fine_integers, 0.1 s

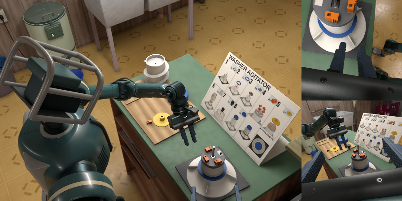R 415 -276 337, 36 93 -6, 93 -36 11, 110. L 464 38 166, 8 -53 -84, -99 -13 -1, 22. Base. Camera 164 -701 1202, 15 69 -71, 95 -29 -8
41488,-27613,33677,-14972,-11445,-15125,11000,46421,3782,16637,20399,-17913,6089,2249,0,0,0

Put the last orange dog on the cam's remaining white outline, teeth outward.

41480,-27604,33646,-14977,-11445,-15125,11000,44681,8922,14997,20777,-18766,5103,2249,-18,-4,0
